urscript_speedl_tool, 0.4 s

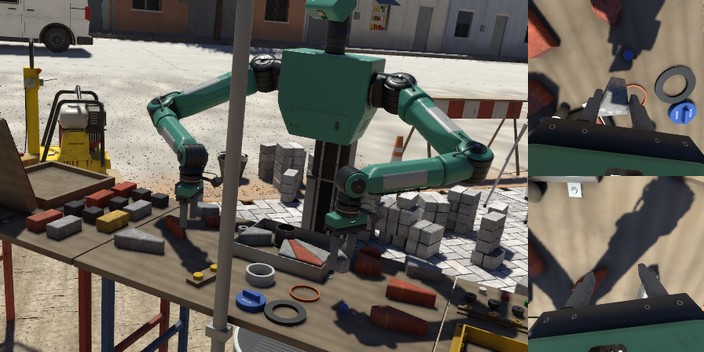R -178 653 1571, -1 100 0, -25 -1 -97, 71. L 266 611 1309, 1 100 -2, -84 0 -55, 44. Base. Camera 748, 3 30 95, 100 -9 0

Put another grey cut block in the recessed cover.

speedl(in_tool([-0.234, 0.124, 0.020, 0.01, -0.01, 0.21]), a=5) # right
rq_move(91) # right
speedl(in_tool([-0.260, -0.085, -0.012, -0.01, 0.00, 1.07]), a=5) # left
rq_move(176) # left
set_base([0.000, 0.000, 0.000])
